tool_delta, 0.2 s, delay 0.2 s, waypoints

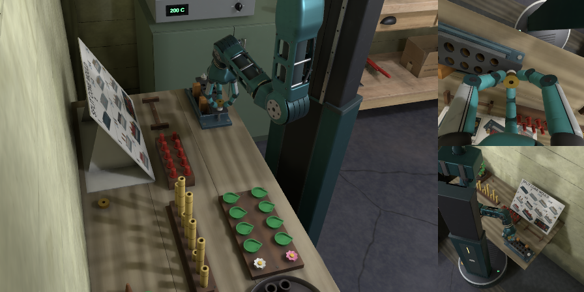R 51 831 1225, 1 100 1, 12 1 -99, 23, tips 0 -19 152, 17 10 152, -18 10 152. Base. Camera 1741, 4 64 77, 100 -6 0

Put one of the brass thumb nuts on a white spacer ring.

R500500501500500548486t500514493i482490491m518490491 B500500500
